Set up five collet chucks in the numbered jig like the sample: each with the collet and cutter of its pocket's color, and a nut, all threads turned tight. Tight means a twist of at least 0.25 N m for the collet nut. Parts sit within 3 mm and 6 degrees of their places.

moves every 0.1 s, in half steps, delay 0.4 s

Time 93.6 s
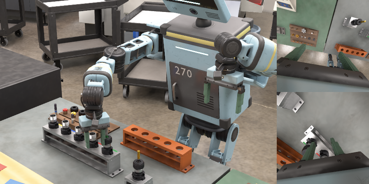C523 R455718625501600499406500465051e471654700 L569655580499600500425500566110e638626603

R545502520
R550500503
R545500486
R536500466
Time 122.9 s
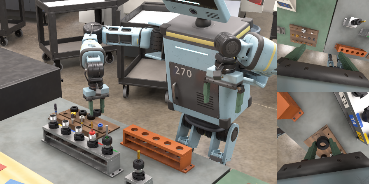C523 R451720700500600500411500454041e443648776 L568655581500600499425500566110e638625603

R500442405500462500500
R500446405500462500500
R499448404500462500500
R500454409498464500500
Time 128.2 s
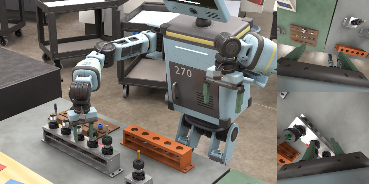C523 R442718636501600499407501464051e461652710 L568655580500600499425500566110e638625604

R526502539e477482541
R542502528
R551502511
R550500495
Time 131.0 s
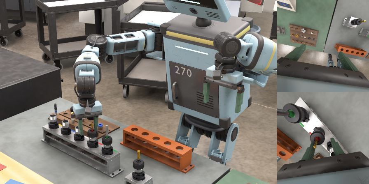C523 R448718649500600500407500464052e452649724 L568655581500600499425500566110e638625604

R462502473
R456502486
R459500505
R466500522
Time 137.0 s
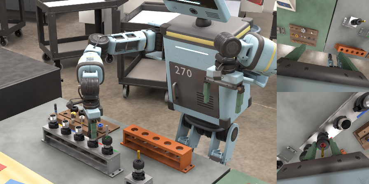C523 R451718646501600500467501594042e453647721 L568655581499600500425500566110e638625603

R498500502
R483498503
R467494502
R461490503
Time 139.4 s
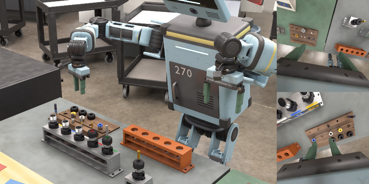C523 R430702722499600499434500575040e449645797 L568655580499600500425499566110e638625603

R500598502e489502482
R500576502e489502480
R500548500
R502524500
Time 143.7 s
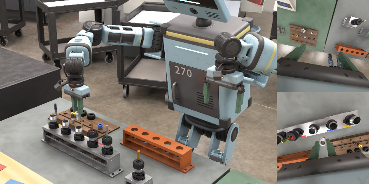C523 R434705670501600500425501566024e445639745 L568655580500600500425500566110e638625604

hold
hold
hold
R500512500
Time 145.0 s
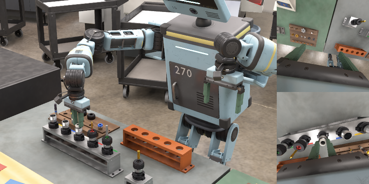C523 R435715660501600500424501565024e448645734 L568655580499600500425500566110e638625604

hold
hold
hold
R500496500
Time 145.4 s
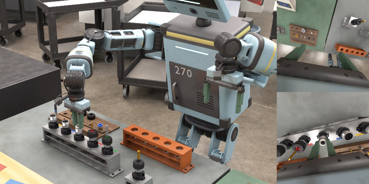C523 R435715660501600500424501565024e448644734 L568655581499600500425500566110e638625603

R500486502
R499474508500500500494
R493476529
R484486554
R480500580
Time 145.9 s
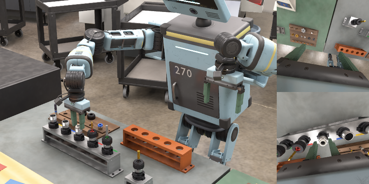C523 R435716660501600500424501565036e448644734 L568655580499600500425499566110e638625603

R477508595
R474512601500502500500e487496597
R474512599
R476514599
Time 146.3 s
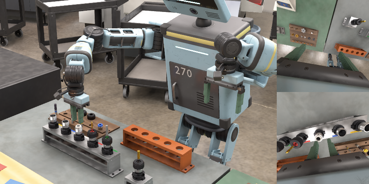C523 R433711666501600500424500565030e446642740 L568655580499600500425499566110e638625603

R476516599
R474516601500500500500
R474516599
R476518593
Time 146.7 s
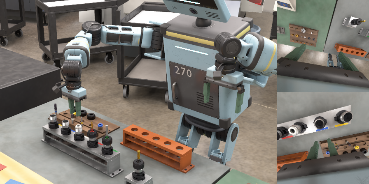C523 R428713687500600500425500566030e443642761 L568654581499600500425499566110e638625604

R479520584
R485522560
R492520535
R496512513
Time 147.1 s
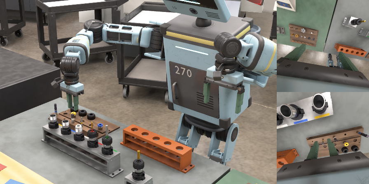C523 R422717708500600499425500566030e444645781 L568655581499600500425499566110e638625603

hold
R500500500
hold
hold
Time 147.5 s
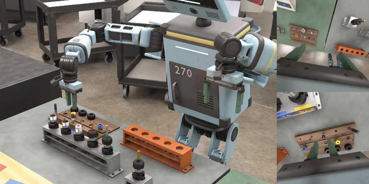C523 R419721722500600499425500566030e447648791 L568655581499600500425499566110e638625604

hold
R500512500e499496496
R500524500
R500530500
R500532502
R500532502
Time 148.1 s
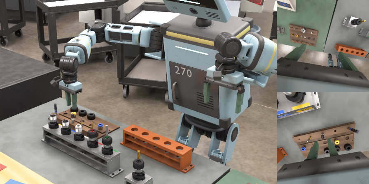C523 R419722723500600500425500566030e447648792 L568655581499600500425500566110e638625604

R502530500
R502532500
R500530500
R500528500
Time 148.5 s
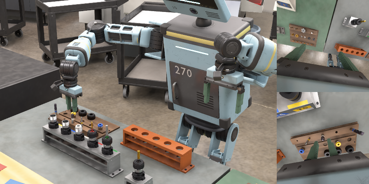C523 R419728723500600500425500566030e446649790 L568655580500600500425500566110e638625604

R500524500500500502500
R500516500
hold
hold
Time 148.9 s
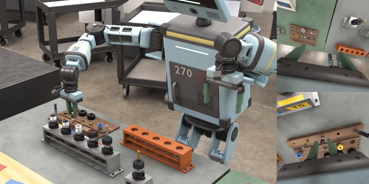C523 R419734723500600500425500566030e446651789 L568655580499600500425500566110e638625604

R502500502500500500470
hold
R500500500
hold
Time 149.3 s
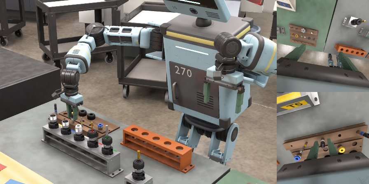C523 R419738723499600500425500566030e446652788 L568655580499600500425500566110e638625604

hold
hold
R500480500
R500462500
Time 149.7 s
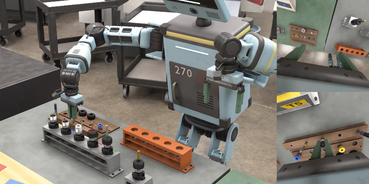C523 R419738723499600500425500566013e446652788 L568655581499600500425500566110e638625604

R499446496
R502442486e500478500
R509438461
R515440436
R521444416
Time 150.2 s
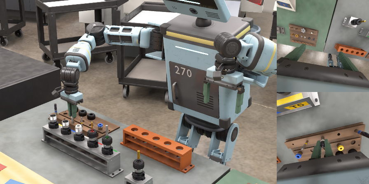C523 R419734723499600500425500566013e446651789 L568655580499600500425500566110e638625604

R522446408
R522446406
R525448405500500498500e494470416
R523448405e499468413
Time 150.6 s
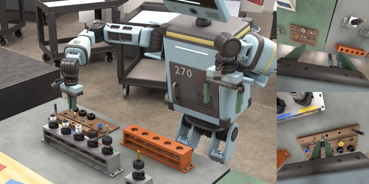C523 R421721715499600500425500566013e445647786 L568655581499600500425500566110e638625603

R523446405
R524450407
R523448405
R522452408
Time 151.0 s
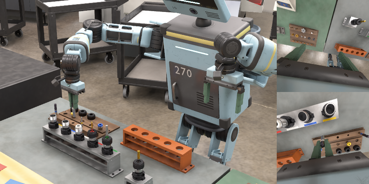C523 R426710695500600500425500566013e443641769 L568655581500600500425500566110e638625604

R520462418
R515478438e519486438
R509494459
R503500480
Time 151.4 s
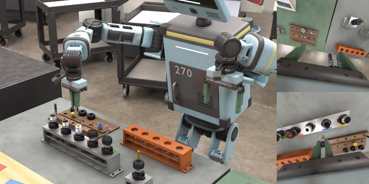C523 R431698675501600500425500566013e445636750 L568655580500600500425500566110e638625604

R501498494
hold
hold
hold
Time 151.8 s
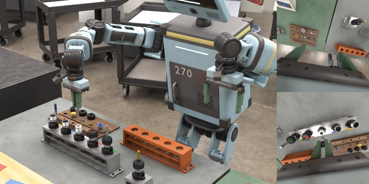C523 R435693661501600500425500566013e448634736 L568655580500600500425500566110e638625603

R500512502
R500524502
R500534502
R502536502
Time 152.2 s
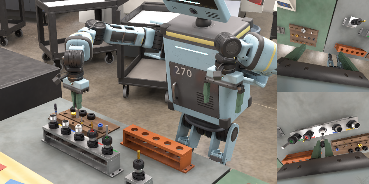C523 R435693660501600500425501566013e449634735 L568655581499600500425500566110e638625603

R502532500
R500524500500498500500
R500520500
R500516500
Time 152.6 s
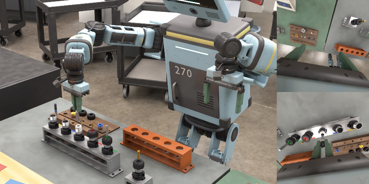C523 R435697660501600500425500566013e448636736 L568655580499600500425500566110e638625603

R500510500
hold
hold
hold
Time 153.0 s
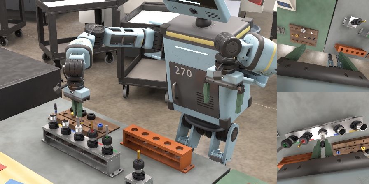C523 R435703660501600500424500565013e448639735 L568655580499600500425500566110e638625603

R500508500
R500516500
R500522500
R500520500
R500520500
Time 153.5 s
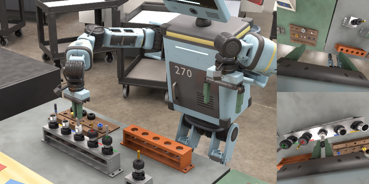C523 R435705660501600500424500565013e448640735 L568655580499600500425500566110e638625603

R500518500500500500517e501502496
R500512500
hold
hold
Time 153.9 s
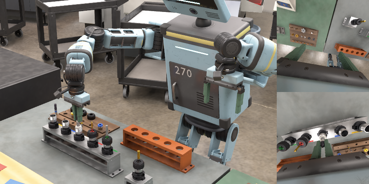C523 R435709660501600500424500565013e447642735 L568655580499600500425500566110e638625603

hold
hold
R512496514
R523494530
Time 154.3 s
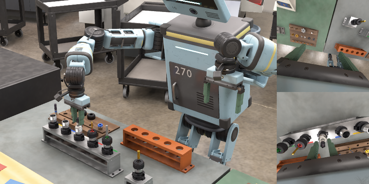C523 R435711660501600500424500565030e448642735 L568655580499600500425500566110e638625603

R533494553500498500500
R536498571500494500523
R527508588500486498500e485494587
R513520598500480498500e488500593
R502528602500476500500
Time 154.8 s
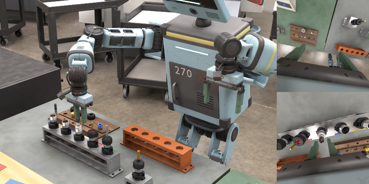C523 R438711665500600500424500565030e446641738 L568655580499600500425499566110e638625603

R496532603500474500500
R495530601500474498500
R495530601500474498500
R495532599502472500500
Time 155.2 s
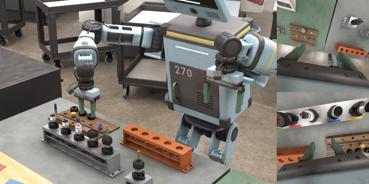C523 R443713684500600500417500556053e443640756 L568655580499600500425499566110e638625604

R493532598502472500500
R493532598500474500500
R493532600500474500500
R493534598500474500500
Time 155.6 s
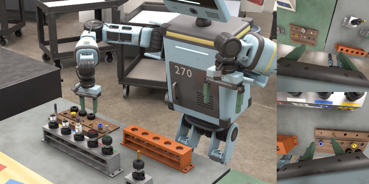C523 R441720706500600499408500539053e443645777 L568655580499600500425499566110e638625603

R494538594500476500500
R495544586500478500500
R497548573500480500500
R496544546500488500500
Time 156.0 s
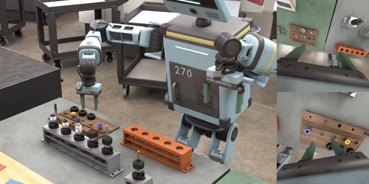C523 R440727727500600500402500519053e449650798 L568655580499600500425499566110e638625603

R498536522500494500500
R499520506
hold
hold
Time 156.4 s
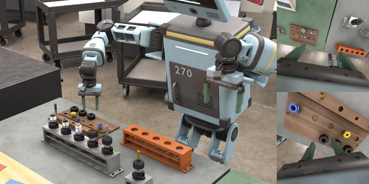C523 R439737744500600499400500504053e458654813 L568655581499600500425499566110e638625603

hold
hold
hold
R500510500
R502520500
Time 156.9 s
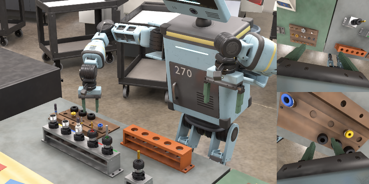C523 R438740746500600499400500502053e459654813 L568655581499600500425500566110e638625603

R502528500
R500528500500500502500
R500526500
R502522500
R502512500
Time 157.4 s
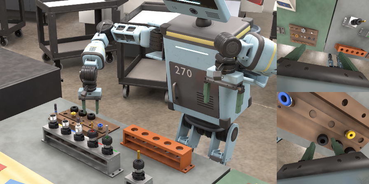C523 R439743746500600499400500502053e458654813 L568655580499600500425500566110e638625603

hold
R500500500
R500500500500500500460
R500500500500500500460
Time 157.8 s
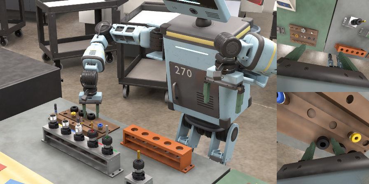C523 R439748746499600499400499502053e457655810 L568655580499600500425500566110e638625603

R500500500500500500460
R500500500500500500460
R500500500500500500490
R500500500500500500490
R500490500500500500490
